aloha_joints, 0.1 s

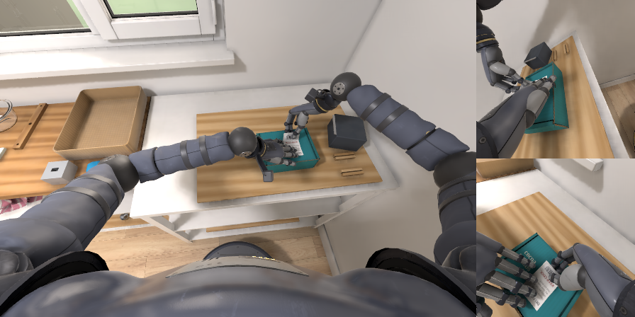R joints 54 46 -60 87 81 -70 10, 534 -202 107, -42 14 -90, 81 49 -31, 0, tips 15 42 124, 24 59 125, 6 52 125, -10 41 60, -22 40 55. L joints 49 14 -77 101 40 -63 17, 423 -114 70, 1 0 -100, -44 90 0, 30, tips 56 -104 75, 27 -144 97, 5 -153 102, -17 -142 102, -40 -122 86. Torso joints 783. Base. Camera 118 -1 638, 51 0 -86, -1 -100 0
[0.857, 0.248, -1.341, 1.770, 0.706, -1.091, 0.302, 0.31, 0.056, -0.104, 0.075, 0.027, -0.144, 0.097, 0.005, -0.153, 0.102, -0.017, -0.142, 0.102, -0.040, -0.122, 0.086, 0.944, 0.809, -1.043, 1.525, 1.421, -1.230, 0.174, 0.00, 0.015, 0.042, 0.124, 0.024, 0.059, 0.125, 0.006, 0.052, 0.125, -0.010, 0.041, 0.060, -0.022, 0.040, 0.055, 0.783, 0.000, 0.000, 0.000]

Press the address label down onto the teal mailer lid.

[0.841, 0.254, -1.348, 1.761, 0.694, -1.071, 0.295, 0.31, 0.056, -0.104, 0.075, 0.027, -0.143, 0.097, 0.004, -0.154, 0.101, -0.018, -0.145, 0.098, -0.040, -0.122, 0.085, 0.944, 0.809, -1.043, 1.524, 1.421, -1.231, 0.174, 0.00, 0.015, 0.046, 0.123, 0.024, 0.058, 0.124, 0.007, 0.050, 0.124, -0.010, 0.041, 0.060, -0.021, 0.040, 0.055, 0.783, 0.000, 0.000, 0.000]
